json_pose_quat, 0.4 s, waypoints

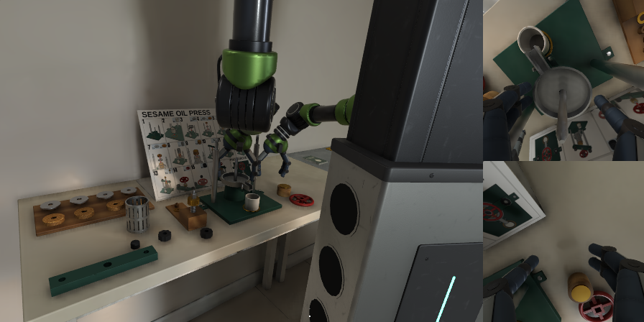R 558 8 877, 14 2 -99, 10 -100 0, 76, tips 0 -47 146, 12 46 147, -12 46 147. L 442 164 912, 0 0 -100, 16 99 0, 95, tips 0 56 145, 12 -56 147, -12 -55 147. Base. Camera -403 313 1242, 93 -18 -31, -17 -98 8
{"right": {"position": [0.558, 0.008, 0.877], "rotation": [0.004, -0.996, -0.050, -0.070], "gripper": 0.076, "thumb": [0.000, -0.047, 0.146], "index": [0.012, 0.046, 0.147], "middle": [-0.012, 0.046, 0.147]}, "left": {"position": [0.442, 0.164, 0.912], "rotation": [0.001, -0.082, -0.997, 0.001], "gripper": 0.095, "thumb": [0.000, 0.056, 0.145], "index": [0.012, -0.056, 0.147], "middle": [-0.012, -0.055, 0.147]}, "base": [0.000, 0.000, 0.000]}

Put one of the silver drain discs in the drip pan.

{"right": {"index": [0.012, 0.047, 0.147], "middle": [-0.012, 0.047, 0.147]}, "left": {"position": [0.404, 0.232, 0.992], "rotation": [0.026, -0.131, -0.991, 0.005], "gripper": 0.104, "thumb": [0.000, 0.061, 0.145], "index": [0.012, -0.060, 0.147], "middle": [-0.012, -0.060, 0.147]}}
